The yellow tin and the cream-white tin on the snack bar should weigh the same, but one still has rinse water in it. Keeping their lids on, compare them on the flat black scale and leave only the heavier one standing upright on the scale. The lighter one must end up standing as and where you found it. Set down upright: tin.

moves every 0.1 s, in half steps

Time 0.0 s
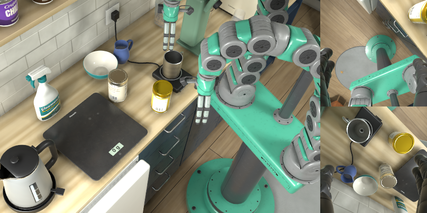C553 R531757532500600500504500400126t500425646i512574647m488574647e593684538 L558765457500600500496500600126t500575645i512426647m488426647e621692456

hold
R501508492500498500500t500505500i500495500m500495500
R500520478500496502500
R501534460500492504500t500504500i500496500m500496500
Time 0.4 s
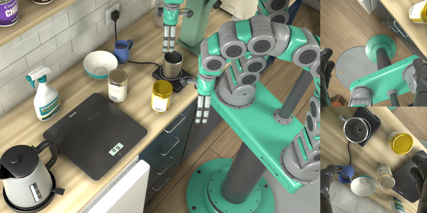C553 R530760529499600500506500400122t500430646i512569647m488569647e593685537 L558765457500600500496500600126t500575645i512426647m488426647e621692456

R502546448497486508500t500504500i500496500m500496500
R501556438497482510500i500496500m500496500
R501566434497478512500t500503500
R499570434497474514500t500503501i500498501m500498501
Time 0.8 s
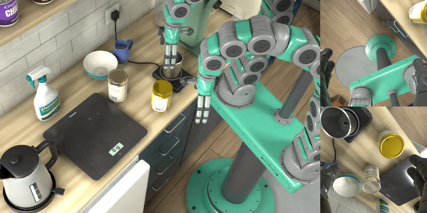C553 R530773516493600498519500402114t500434646i512565647m488565647e595688532 L558765457500600500496500600126t500575645i512426647m488426647e621692456

R503574436495474514500t500511503i500492502m500492502
R502574444495476512500t500500501i500499500m500499500
R501572454497480510500t500505500i500495500m500495500
R502564468497484508500t500495498i500505499m500505499
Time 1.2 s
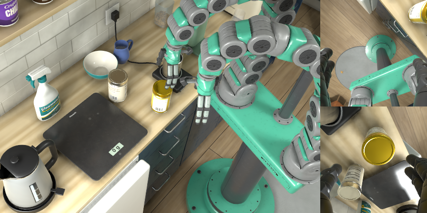C553 R531786506487599495533500406106t500438648i512561648m488561648e595693529 L558766457500600500496500600126t500575645i512426647m488426647e621692456

R501554482498490506500i500504499m500504499e496518494
R501534492498494504500e498512496
R500516498t500498499
hold
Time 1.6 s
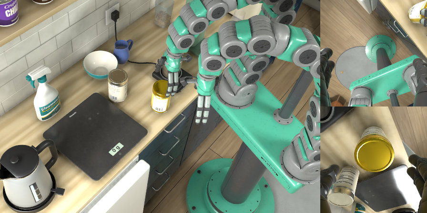C553 R531794503485599494538500408113t500434646i512565647m488565647e594695527 L558766457500600500496500600126t500575645i512426647m488426647e621692456

hold
R500504500t500501500
R502528500t500506500i500496500m500496500
R504554500
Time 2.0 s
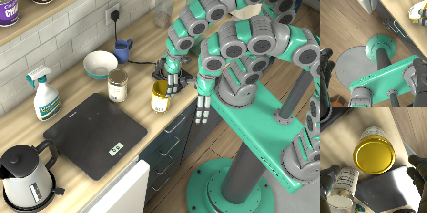C553 R531798503484599494538500408108t500438646i512563647m488563647e593696527 L558766457500600500496500600126t500575645i512426647m488426647e621692456

R504572500t500504500i500496500m500496500
R504578500i500496500m500496500
R502568502t500501500i500496500m500496500
R500550502t500502500i500496500m500496500
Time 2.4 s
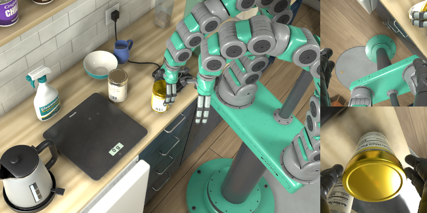C553 R531812504485599494538500408100t500440646i512558647m488558647e587701525 L558766457500600500496500600126t500575645i512426647m488426647e621692456

R502528502t500503500i500496500m500496500
R500508500500500502500t500503500i500496500m500496500
Rt500503500i500496500m500496500
Rt500503500i500496500m500496500
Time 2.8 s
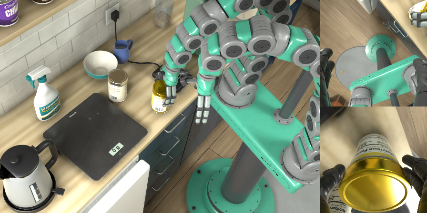C553 R531815504484598494538500408092t500444646i512553647m488553647e586703525 L558766457500600500496500600126t500575645i512426647m488426647e621692456

Rt500503500i500496500m500496500
Rt500503500i500496500m500496500
Rt500503500i500496500m500496500
Rt500503500i500496500m500496500
Rt500504500i500496500m500496500
Rt500504500i500496500m500496500
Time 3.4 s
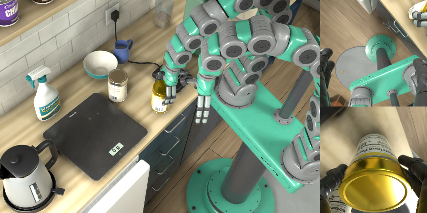C553 R531815504484598494538500408080t500449646i512547647m488547647e586703525 L558766457500600500496500600126t500575645i512426647m488426647e621692456

Rt500504500i500495500m500495500
Rt500503500i500495500m500495500
Rt500503500i500500499m500501500
Rt500503500i500501500m500502500
Rt500504500
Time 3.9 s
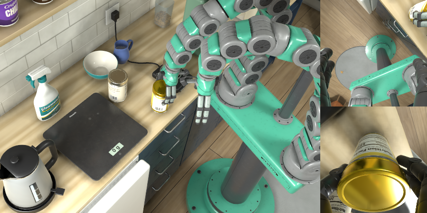C553 R531815504484598494538500408074t500454646i512545647m488546647e586703525 L558766457500600500496500600126t500575645i512426647m488426647e621692456

Rt500505500i500495500m500495500
Rt500518498i500484498m500484498
Rt500529494i500475496m500476496
R500496500t500532493i500474496m500475496
R498478498t500534491i500472495m500473495
R492456493t500534492
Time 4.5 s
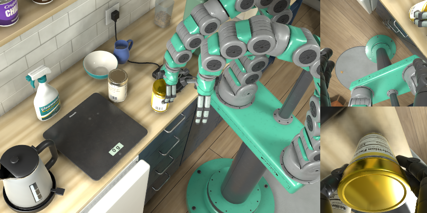C553 R531812503484598494538500408069t500457645i512542646m488543646e587702525 L558766457500600500496500600126t500575645i512426647m488426647e621692456

R474438478
R453436462e480480474
R426454446e449492458
R414480438e425504450
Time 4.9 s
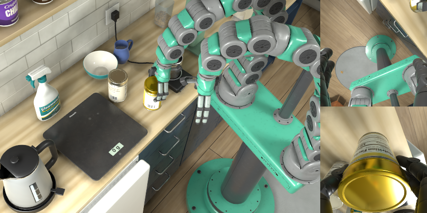C553 R522801497484599494538500408069t500457645i512542646m488543646e583699521 L558766457500600500496500600126t500575645i512426647m488426647e621692456

R404496437498496502500e411514451
R402500441498492502500
R400504447500490502500
R395500448500488502500
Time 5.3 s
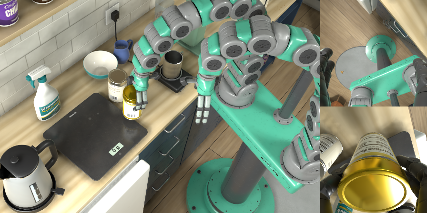C553 R499801483485599493543500410069t500457645i512542646m488543646e563702511 L558766457500600500496500600126t500575645i512426647m488426647e621692456

R395498450498486502500
R397502452498486502500
R405506457500488504500
R413512462500492504500
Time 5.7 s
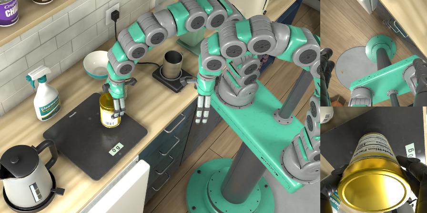C553 R479802473486599492551500414069t500457645i512542646m488543646e544709504 L558766457500600500496500600126t500575645i512426647m488426647e621692456

R432520471
R449528478
R471530488
R486526495
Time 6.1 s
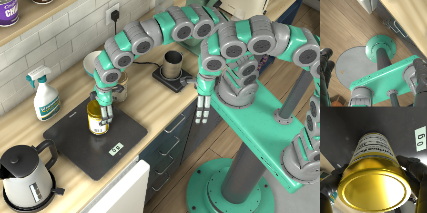C553 R470807469486599491552500415069t500457645i512542646m488543646e534716500 L558765457500600500496500600126t500575645i512426647m488426647e621692456

R496514500
hold
hold
hold
R500500500t500526495i500479497m500479497
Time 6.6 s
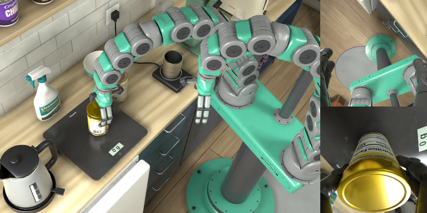C553 R469809469485598491552500414069t500457645i512542646m488543646e534717500 L558766457500600500496500600126t500575645i512426647m488426647e621692456

Rt500509500i500493500m500493500
Rt500499500i500501500m500501500
R502500500500498500500t500499500i500501500m500501500
Rt500499500i500502500m500502500
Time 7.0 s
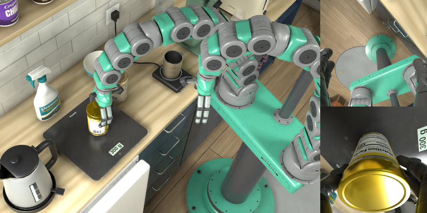C553 R469809469485598491552500415073t500454645i512544646m488544647e534717500 L558766457500600500496500600126t500575645i512426647m488426647e621692456

Rt500498500i500502500m500502500
Rt500495500i500506500m500505500
Rt500489500i500510500m500510500
Ri500510500
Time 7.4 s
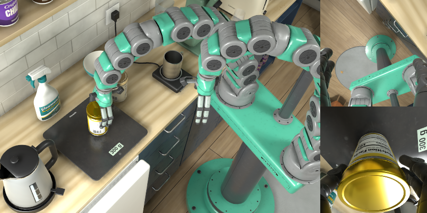C553 R469809469485598491553500415088t500446646i512551647m488551647e534717500 L558766457500600500496500600126t500575645i512426647m488426647e621692456

Rt500494500
Rt500499500
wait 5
Rt500506500i500495500m500495500
hold
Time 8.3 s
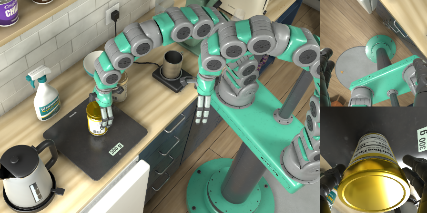C553 R469809469485598491553500415089t500447646i512553647m488553647e534717500 L558766457500600500496500600126t500575645i512426647m488426647e621692456

Ri500495500m500495500
Ri500495500m500495500
Ri500495500m500495500
Rt500501500i500495500m500495500
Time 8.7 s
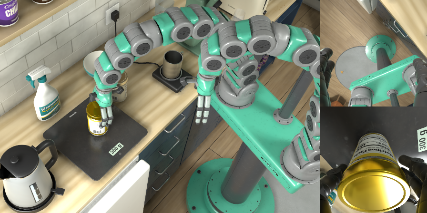C553 R469809469485598491553500415081t500449646i512548647m488548647e534717500 L558766457500600500496500600126t500575645i512426647m488426647e621692456

Rt500503500i500495500m500495500
Rt500504500i500495500m500495500
Rt500504500i500495500m500495500
Rt500504500i500495500m500500501
Rt500499500i500499500m500501500
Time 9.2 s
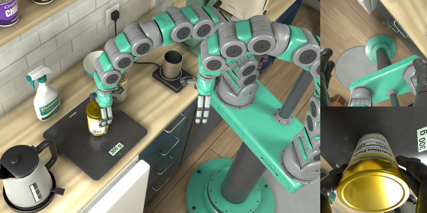C553 R470809469485598491553500415072t500454645i512542646m488543647e534717500 L558766457500600500496500600126t500575645i512426647m488426647e621692456

Rt500511499i500491499m500490499
Rt500524497i500482498m500480497
Rt500533493i500474495m500474495
R504490502
R514472505t500534492i500472495m500472495
R535460515500502500500
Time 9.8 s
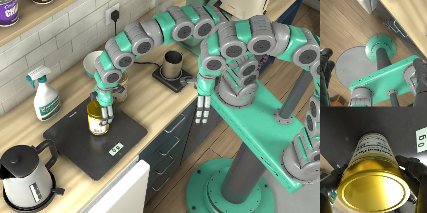C553 R471807469485598491553500415068t500456645i512541646m488542646e535716500 L558766457500600500496500600126t500575645i512426647m488426647e621692456

R564460529500504500500
R587472540500508500500
R601486545500510498500
R605494548500512498500e592464531
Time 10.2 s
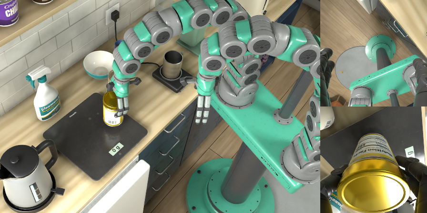C553 R487801477484598491548500412068t500456645i512540647m488542646e550707507 L558765457500600500496500600126t500575645i512426647m488426647e620692456

R605496550500514498500e594468529
R604498554500514498500e592474531
R602498554500512498500
R600498559500508498500
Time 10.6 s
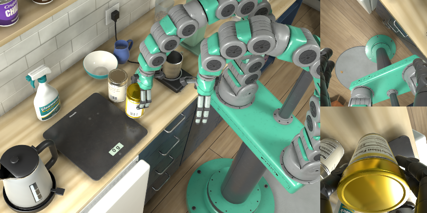C553 R508801487483598492540500408068t500456645i512540647m488542646e571701514 L558765457500600500496500600126t500575645i512426647m488426647e620692456

R598498563
R588508561
R574522554
R555540542502500496500
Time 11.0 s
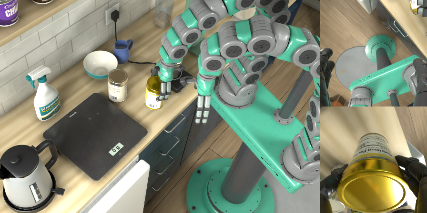C553 R526804500483598492539500408068t500456645i512540647m488542646e587699525 L558766457500600500496500600126t500575645i512426647m488426647e620692456

R534548527
R515546513
R508538507
R504524502
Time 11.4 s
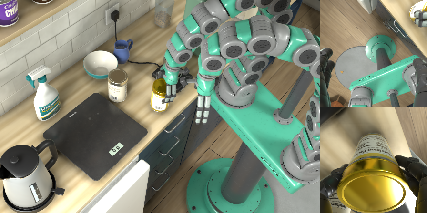C553 R531813503484598493539500408068t500456645i512540647m488542646e586702526 L558766457500600500496500600126t500575645i512426647m488426647e621692456

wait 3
R500500500t500526496i500479497m500479497
Rt500509500i500493500m500493500
Rt500499500i500501500m500501500
Rt500499500i500501500m500501500
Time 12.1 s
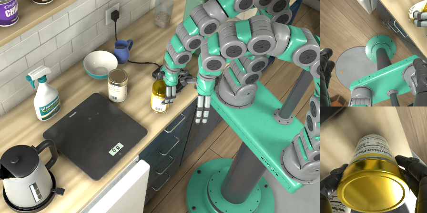C553 R531815503484598493539500408072t500454645i512542647m488543647e586703526 L558766457500600500496500600126t500575645i512426647m488426647e621692456

Rt500499500i500502500m500502500
Rt500499500i500502500m500502500
Rt500495500i500507500m500506500
R500496500t500489500i500512500m500510500
R500478500t500485500i500516500m500515500
R500456500t500486500i500516500m500516500e524482502
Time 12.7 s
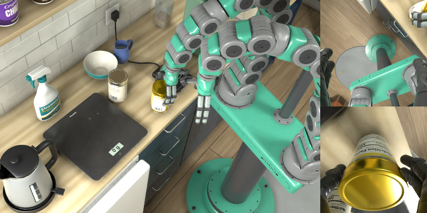C553 R531813504484598493539500408094t500443646i512554647m488554647e587702526 L558766457500600500496500600126t500575645i512426647m488426647e621692456

R500428500
R496412502
R469414506
R441430516500504500500
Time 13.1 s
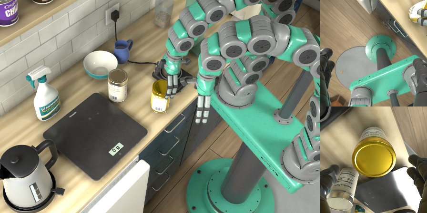C553 R529796504483598493539500408113t500434646i512564647m488565647e592696528 L558765457500600500496500600126t500575645i512426647m488426647e621692456

R412460524500512498500
R396486526500520500500
R390498526500526500500
R392504528502530502500
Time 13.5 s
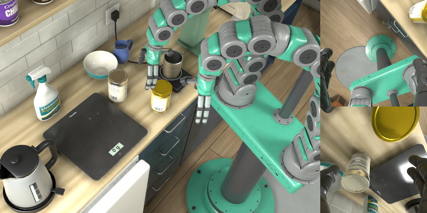C553 R510791509484599495527499404113t500434645i512564647m488565647e576696528 L558766457500600500496500600126t500575645i512426647m488426647e621692456

R394502526502530502500
R402506523500528502500
R424512519500520502500
R447520514502512504500
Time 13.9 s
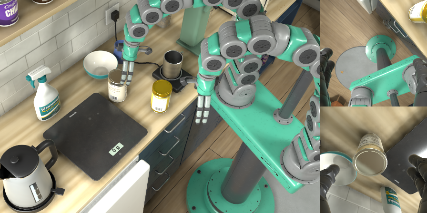C553 R490792514484599498509499400113t500434645i512564647m488565647e559699526 L558766457500600500496500600126t500575645i512426647m488426647e621692456

R471514510502506504500
hold
hold
R500502500500500500500
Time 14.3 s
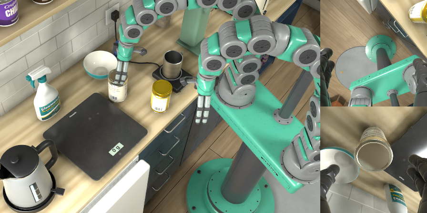C553 R486793515482598499506500400113t500434645i512564647m488565647e557701526 L558765457500600500496500600126t500575645i512426647m488426647e621692456

hold
hold
R500528500t500506500i500496500m500496500e495510492
R498558500
